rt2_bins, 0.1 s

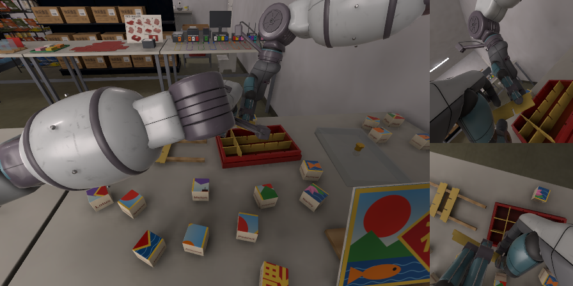R 653 -255 157, -67 50 -54, 53 -18 -83, 0, tips 22 49 152, 31 66 154, 7 68 154. L 670 -203 160, 45 -16 -88, -72 51 -47, 18, tips 24 -31 134, 25 -83 136, 9 -55 81. Base. Camera 267 -28 430, 73 -25 -63, -33 -94 0

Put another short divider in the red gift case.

0 128 128 128 128 128 128 255 128 128 128 128 128 128 128 128 128 125 132 135 130 128 124 212 128 128 128 128 128 128 128 128 130 128 128 128
